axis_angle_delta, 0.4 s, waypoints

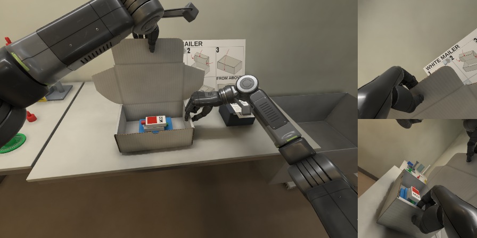R 613 -123 76, 7 46 -88, 12 88 47, 0, tips 12 35 124, 16 54 125, 6 44 64, -9 41 57, -21 40 52. L 709 -7 305, 46 0 -89, -89 0 -46, 0, tips 15 -39 123, 22 -51 124, 4 -52 124, -13 -52 122, -27 -58 109. Base. Head -8 31. Camera 171 -14 467, 75 -12 -65, -14 -99 2

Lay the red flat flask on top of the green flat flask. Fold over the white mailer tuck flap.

right position: 0.0 0.1 0.1; rotation: 0.99 -0.05 0.14 0.4; thumb: 1.0 3.3 -1.6; index: 0.6 -3.0 -1.7; middle: 0.0 0.1 -0.2; ring: -0.1 0.1 -0.1; little: 0.0 0.2 -0.2
left position: 0.0 0.1 0.1; rotation: -0.28 -0.64 0.72 0.6; gripper: 0.0; thumb: 0.4 -3.1 -1.6; index: -0.2 1.4 -0.7; middle: 0.0 0.7 -0.4; ring: 0.1 0.8 -0.4; little: 0.0 0.1 0.0
base: 0.0 0.0 0.0
head: 0.1 0.0
